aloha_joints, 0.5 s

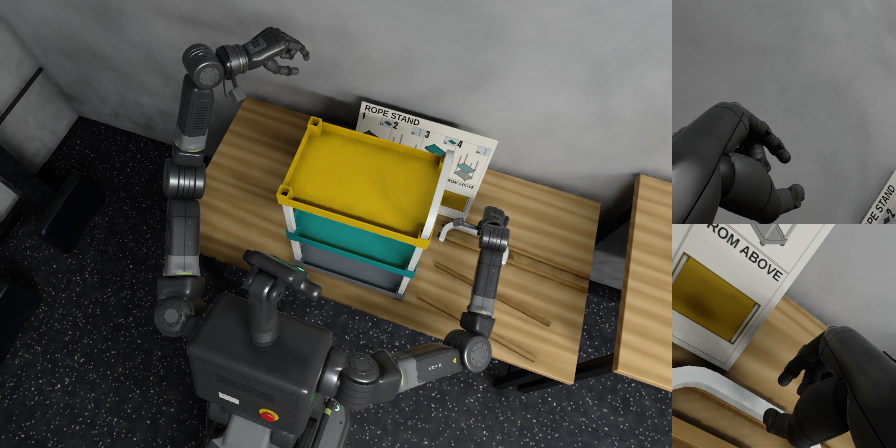R joints 73 50 -32 74 51 -65 11, 711 -443 69, 9 0 -100, 99 -6 9, 14, tips 15 27 124, 15 67 125, 6 43 74, -10 40 66, -22 39 60. L joints 129 21 -32 56 75 -75 -3, 691 123 594, 45 -47 -76, -61 46 -65, 12, tips 15 -27 125, 15 -66 125, 6 -43 74, -10 -41 66, -21 -39 60. Torso joints 74. Base. Camera -14 -225 1437, 38 14 -91, 34 -94 0
[2.250, 0.359, -0.555, 0.982, 1.304, -1.308, -0.051, 0.13, 0.015, -0.027, 0.125, 0.015, -0.066, 0.125, 0.006, -0.043, 0.074, -0.010, -0.041, 0.066, -0.021, -0.039, 0.060, 1.266, 0.869, -0.550, 1.285, 0.890, -1.141, 0.186, 0.14, 0.015, 0.027, 0.124, 0.015, 0.067, 0.125, 0.006, 0.043, 0.074, -0.010, 0.040, 0.066, -0.022, 0.039, 0.060, 0.074, 0.000, 0.000, 0.000]

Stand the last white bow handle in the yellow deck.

[2.250, 0.359, -0.555, 0.982, 1.304, -1.308, -0.051, 0.13, 0.015, -0.027, 0.125, 0.015, -0.065, 0.125, 0.006, -0.043, 0.074, -0.010, -0.041, 0.066, -0.021, -0.039, 0.060, 1.216, 0.857, -0.550, 1.264, 0.877, -1.079, 0.182, 0.13, 0.015, 0.028, 0.124, 0.015, 0.066, 0.125, 0.006, 0.043, 0.075, -0.010, 0.040, 0.066, -0.021, 0.039, 0.060, 0.074, 0.000, 0.000, 0.000]
